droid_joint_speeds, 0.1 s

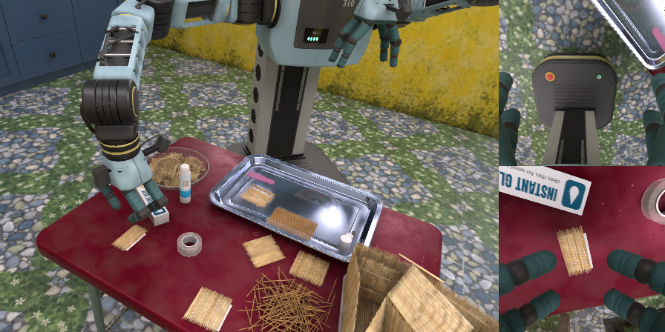R joints 96 67 -114 58 105 -76 -44, 492 -546 61, 1 6 -100, 84 54 3, 35, tips 19 -25 110, 19 25 110, -19 25 110, -19 -25 110. L joints 113 12 -82 99 -66 98 0, 346 -35 295, 0 0 -100, 0 -100 0, 112, tips 19 66 131, 19 -66 131, -19 -66 131, -19 66 131. Torso joints 353. Camera 1004 -529 514, -77 30 -56, 30 95 9

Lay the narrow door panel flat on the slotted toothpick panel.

[-0.23, -0.09, -0.03, -0.06, -0.06, 0.24, -0.35, 0.69, 0.000, 0.000, 0.000, 0.000, 0.000, 0.000, 0.000, 0.000, 0.000, 0.000, 0.000, 0.000, 0.00, 0.00, 0.00, 0.00, 0.00, 0.00, 0.00, 0.00, 0.000, 0.000, 0.000, 0.000, 0.000, 0.000, 0.000, 0.000, 0.000, 0.000, 0.000, 0.000, 0.000]
